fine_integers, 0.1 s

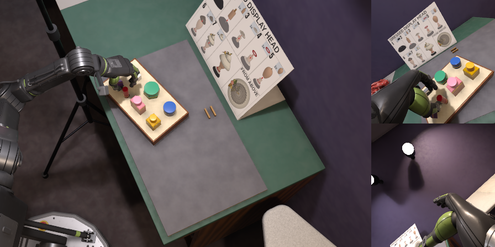R 403 -117 411, 19 98 -3, 95 -18 28, 96, tips 15 -12 123, 21 106 124, 4 106 125, -13 107 122, -28 104 102. L 284 573 129, 4 -6 -100, -81 -58 0, 30, tips 15 -23 124, 24 -66 125, 6 -71 125, -10 -40 66, -21 -39 59. Base. Camera 511 -65 1486, -1 36 -93, 99 12 3
40255,-11717,41098,-12503,-13640,-15267,9600,1494,-1203,12306,2111,10563,12425,395,10632,12533,-1255,10667,12163,-2814,10435,10223,28423,57329,12929,27610,-14208,999,3039,1505,-2315,12437,2355,-6559,12532,641,-7149,12527,-993,-4031,6593,-2106,-3892,5935,0,0,0

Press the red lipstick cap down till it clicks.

40242,-11727,41102,-12494,-13633,-15275,9600,1492,-1200,12307,2112,10562,12425,393,10631,12533,-1256,10666,12164,-2815,10434,10224,28469,57399,12791,27673,-14391,667,2259,1505,-2714,12437,2355,-6060,12532,641,-6649,12527,-998,-4032,6577,-2110,-3904,5880,15,13,2
